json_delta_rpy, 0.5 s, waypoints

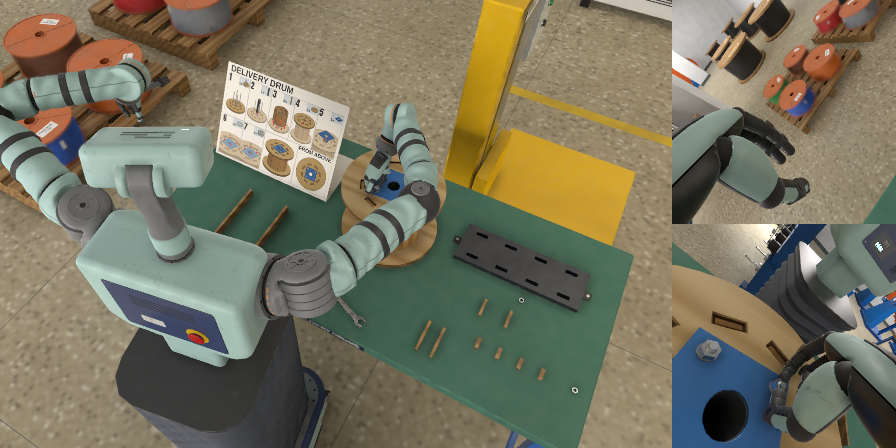R 480 -248 195, 1 -1 -100, -90 43 -1, 2, tips 15 28 90, 17 49 92, 5 38 53. L 398 376 349, 0 0 -100, -41 -91 0, 27, tips 13 -20 104, 18 -59 105, 3 -59 105. Base. Camera -380 -450 1289, 54 20 -82, 33 -95 -1

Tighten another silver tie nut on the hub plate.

{"right": {"position": {"x": 2.2, "y": -1.7, "z": -0.8}, "rotation": {"roll": 0.7, "pitch": 0.3, "yaw": -63.1}, "grip": 0.00, "thumb": {"thumb_x": 0.6, "thumb_y": 4.7, "thumb_z": -1.9}, "index": {"index_x": 0.6, "index_y": -8.0, "index_z": -4.0}, "middle": {"middle_x": 0.0, "middle_y": 0.0, "middle_z": -0.1}}, "left": {"position": {"x": 0.3, "y": -0.1, "z": -0.2}, "thumb": {"thumb_x": 0.1, "thumb_y": 0.1, "thumb_z": 0.0}, "middle": {"middle_x": 0.0, "middle_y": 0.5, "middle_z": -0.1}}, "base": {"forward": 0.0, "left": 0.1, "turn_left": 0.0}}
